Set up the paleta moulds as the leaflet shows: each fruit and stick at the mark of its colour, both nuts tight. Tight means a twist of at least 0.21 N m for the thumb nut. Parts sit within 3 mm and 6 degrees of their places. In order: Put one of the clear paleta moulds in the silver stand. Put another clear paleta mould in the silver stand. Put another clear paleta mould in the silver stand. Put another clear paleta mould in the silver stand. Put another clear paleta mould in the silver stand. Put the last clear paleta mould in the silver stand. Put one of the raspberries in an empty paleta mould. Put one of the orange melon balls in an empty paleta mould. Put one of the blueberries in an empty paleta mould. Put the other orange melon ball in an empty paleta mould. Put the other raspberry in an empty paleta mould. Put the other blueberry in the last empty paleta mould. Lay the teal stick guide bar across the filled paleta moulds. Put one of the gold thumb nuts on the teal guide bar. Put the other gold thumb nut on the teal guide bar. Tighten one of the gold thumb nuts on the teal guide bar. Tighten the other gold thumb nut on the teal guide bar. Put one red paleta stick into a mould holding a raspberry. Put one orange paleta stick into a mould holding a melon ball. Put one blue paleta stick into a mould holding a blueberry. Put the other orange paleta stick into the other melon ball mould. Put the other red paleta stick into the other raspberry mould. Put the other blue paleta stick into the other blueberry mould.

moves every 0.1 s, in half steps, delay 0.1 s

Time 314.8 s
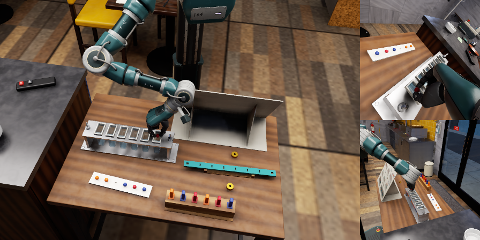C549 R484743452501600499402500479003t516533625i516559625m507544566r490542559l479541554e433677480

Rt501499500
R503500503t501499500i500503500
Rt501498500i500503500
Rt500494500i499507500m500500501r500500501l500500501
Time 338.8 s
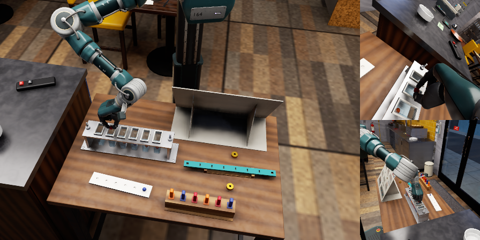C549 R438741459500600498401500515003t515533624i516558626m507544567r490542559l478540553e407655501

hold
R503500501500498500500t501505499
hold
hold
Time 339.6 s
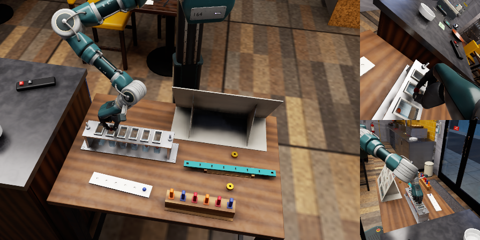C549 R437743459500600498401500514004t515532625i516558626m507544567r490542559l478540553e407656501

Rt500498500i500502500
Rt500498500i500503500
Rt500495500i499509500m500500501r500500501l500500501
R503496501t500493500i499513500m500500502r500500503l501499502
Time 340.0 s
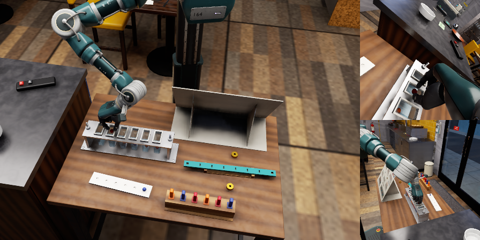C549 R437743458500600498401500514007t515530625i516560625m507544567r490542559l478540553e407656501

R507480495t500496500i499512500m500501504r500500504l501498503
R515466482t500498500i500504500l501498503
R532470457i500499500m499499505r500500502e517506469
R551486429r500500502l500500502
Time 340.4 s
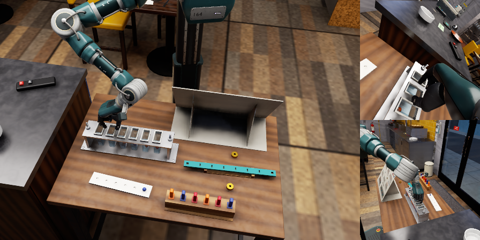C549 R439739456500600498401500514019t515524625i515572625m507545571r490542563l479538557e407656501

R565506407r500500502
R572524396500502500500m500500501
R574536396r500499501l500501501
R574540396r500499501
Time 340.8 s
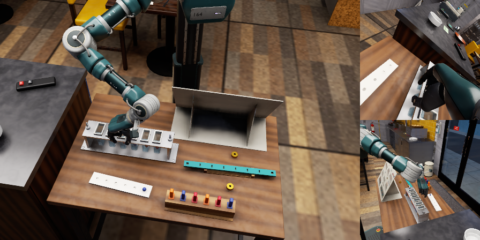C549 R454742434501600499401501515017t515524625i515570625m506543574r490541565l478539559e422668484

R570544399498502501500e601540426
R569546401
R563548408r500500501
R556548423498500501500
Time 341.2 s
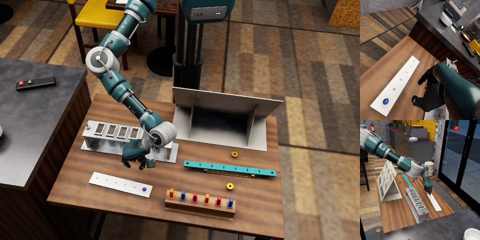C549 R467750416501600500401501516017t515524625i515570625m506543574r490541565l478539559e438674473

R538542446
R523534469498500501500
R508520487
hold
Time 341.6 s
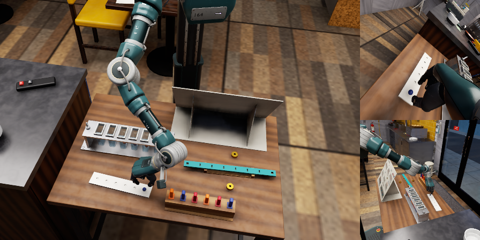C549 R474759406501600500401501517017t515524625i515570625m506543574r490541566l478539559e456678466

R501500502
hold
R501502504t500503500i500498500
R501512502t500505500i500495500
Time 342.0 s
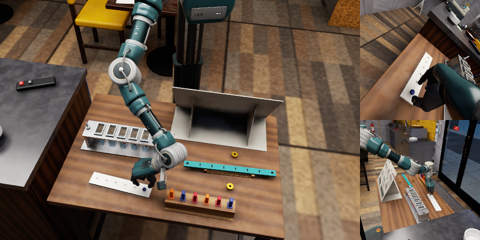C549 R474759405501600499401501517017t515525625i515570625m506543574r490541566l478539559e458679466

R501524502t500505500
R501530504t500505500i500495500
R501526504t500504500i500495500
R501516502t500504500i500495500
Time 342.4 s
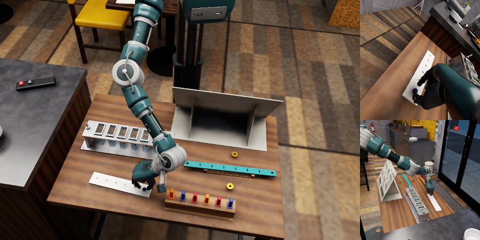C549 R474765406501600499401501517007t515531625i516564626m506543574r490541566l478539559e461681467

Rt500505500i500495500
Rt499505500i500495500
Rt499500500
Rt501504498i501495498m500500499r500500499
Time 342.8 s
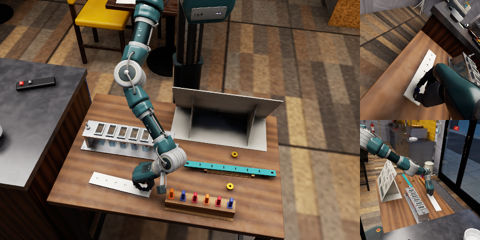C549 R474766405501600499401501517003t515534625i515560626m506543574r490541566l478539559e461681467

Rt501507498i501494498m500500497r500500497l501500497
Rt501509498i501494498
R501494504m500500497r500500497
R495480510m500500497r500500497l500500498
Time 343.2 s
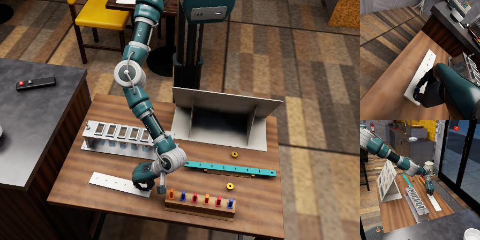C549 R474766406501600499401501517002t515534625i516559626m506544571r490540563l479539557e461681467

R486462522t501507498m500500497l500501498e455482503
R466450542
R450444562m500500497r500501498l500501498
R435444580
